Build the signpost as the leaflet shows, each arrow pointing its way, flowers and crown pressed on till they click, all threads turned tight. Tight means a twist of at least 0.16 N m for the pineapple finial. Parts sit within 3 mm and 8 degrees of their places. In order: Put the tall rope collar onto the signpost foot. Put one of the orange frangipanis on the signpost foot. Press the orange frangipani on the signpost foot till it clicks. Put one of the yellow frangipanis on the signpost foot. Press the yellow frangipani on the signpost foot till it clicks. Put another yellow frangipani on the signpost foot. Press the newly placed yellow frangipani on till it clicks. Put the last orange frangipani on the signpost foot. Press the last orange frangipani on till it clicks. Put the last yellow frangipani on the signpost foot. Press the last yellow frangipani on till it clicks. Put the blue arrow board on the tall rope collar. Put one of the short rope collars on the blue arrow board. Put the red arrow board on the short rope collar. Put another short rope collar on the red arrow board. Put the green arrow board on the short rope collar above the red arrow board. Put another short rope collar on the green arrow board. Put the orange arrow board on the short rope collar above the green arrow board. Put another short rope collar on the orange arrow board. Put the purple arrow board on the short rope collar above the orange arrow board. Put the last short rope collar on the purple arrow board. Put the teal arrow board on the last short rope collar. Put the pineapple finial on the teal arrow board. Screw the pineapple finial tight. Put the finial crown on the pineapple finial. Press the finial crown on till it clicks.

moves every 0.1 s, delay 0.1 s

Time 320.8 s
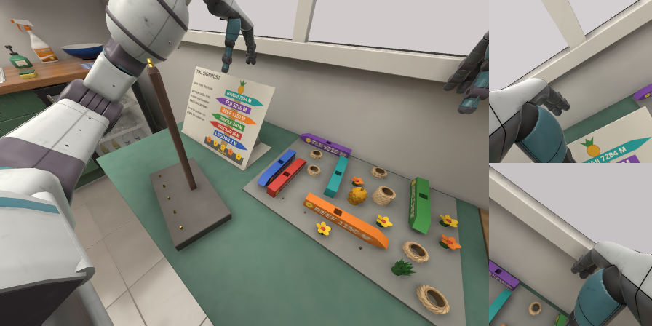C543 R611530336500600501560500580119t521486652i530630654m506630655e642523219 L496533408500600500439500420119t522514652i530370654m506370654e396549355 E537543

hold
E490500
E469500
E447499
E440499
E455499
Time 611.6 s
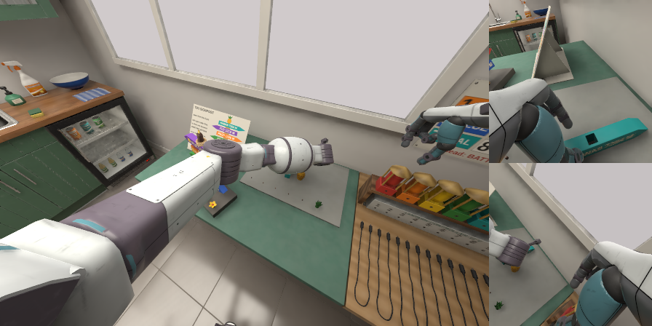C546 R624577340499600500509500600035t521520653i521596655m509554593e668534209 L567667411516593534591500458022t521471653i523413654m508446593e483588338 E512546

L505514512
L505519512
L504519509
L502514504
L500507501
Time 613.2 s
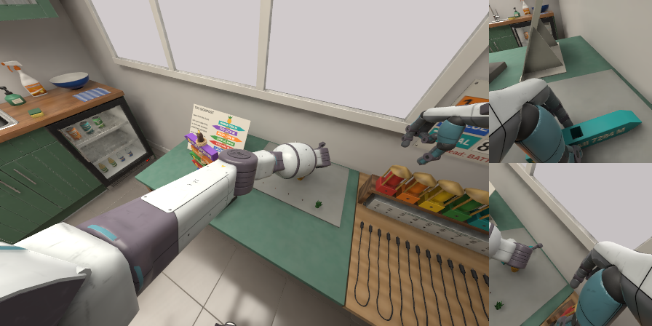C546 R624577340499600500509500600035t521520653i521596655m509554593e668534209 L570677417516593534591500459015t521467653i523416655m508446593e493592331 E512546

Li500499500
Lt500497499i501505499
Lt501487497i503517496m500500497
Lt502477493i504527492m500501496
Lt502474491i504527490m500500496
Lt502472491i504527491m500500496
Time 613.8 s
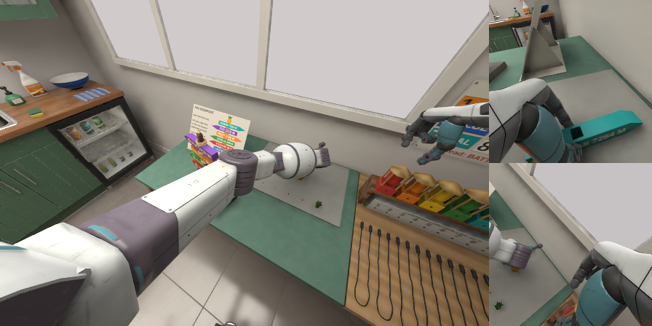C546 R624577340499600500509500600035t521520653i521596655m509554593e668534208 L570678417516593534591500459011t522464653i523420654m508446589e493592331 E512546

Lt503472491m500500496
Lm500500496
Li505527490m500500496
L500499500
L500492500m500500496
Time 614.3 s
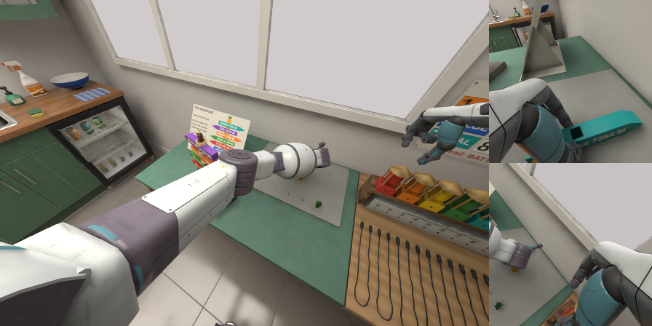C546 R624578340499600500509500600035t521520653i521596655m509554593e668534209 L570678417516593534591500459011t521464653i524420655m509446583e493592331 E512546

L499482500e490489510
L495468500500503500500
L489458499500506500500m500499498
L479455498500511500500
L470456497499516500500e432476527
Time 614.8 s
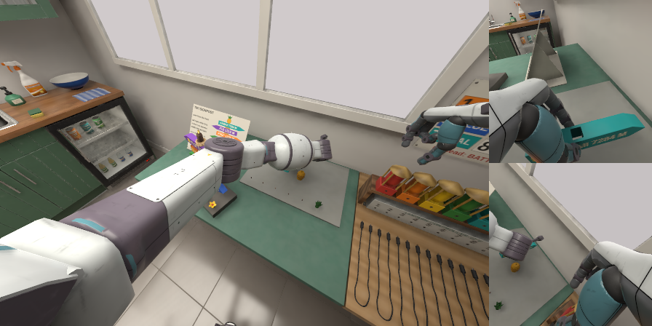C546 R624577340499600500509500600035t521520653i521596655m509554593e668534208 L565660416519593533587500450011t521464653i525420655m509445579e476584341 E512546

L465456496499518500500e427472524
L465456495499519499500e429472518
L465458495499519500500e432473512
L465458496499519500500e434472507
L465458495499519500500t505473491e436472502
